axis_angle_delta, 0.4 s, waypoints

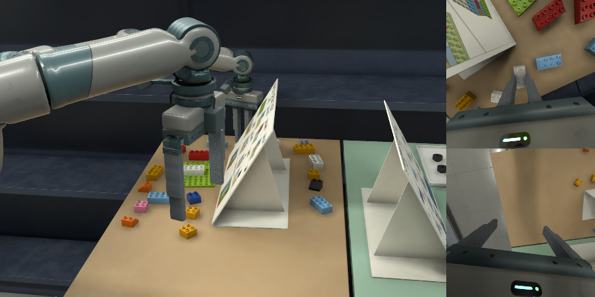R 713 -6 1131, 0 0 -100, 0 100 0, 128. L 410 844 851, 0 0 -100, -100 7 -1, 24. Base. Camera 1147 -775 1604, -41 82 -40, 90 44 -2

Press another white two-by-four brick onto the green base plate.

right position: 0.0 0.0 0.0; rotation: -1.00 0.01 -0.10 0.1
left position: -0.2 -0.3 1.3; rotation: -0.09 0.23 -0.97 1.0; gripper: 0.0
base: 0.0 0.0 0.0
